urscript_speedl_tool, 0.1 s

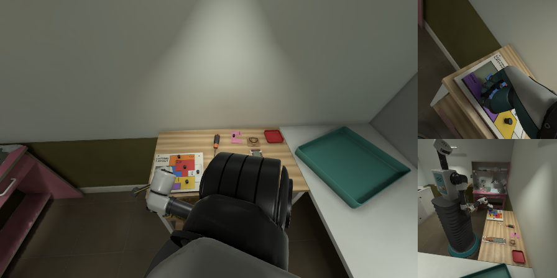R -205 708 362, 4 100 0, -43 1 90, 8, tips 15 34 124, 23 55 126, 6 59 125, -10 42 60, -22 40 54. Base. Head -68 47. Camera 749, 0 74 68, 100 0 0

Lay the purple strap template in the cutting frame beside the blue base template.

speedl(in_tool([-0.002, 0.000, 0.016, 0.00, 0.00, 0.00]), a=5)
rq_move(255)
set_thumb([0.000, 0.000, 0.000])
set_index([0.000, 0.000, 0.000])
set_middle([0.000, 0.000, 0.000])
set_ring([0.000, 0.000, 0.000])
set_little([0.000, 0.000, 0.000])
set_base([0.000, 0.000, 0.00])
set_head([0.00, 0.00])
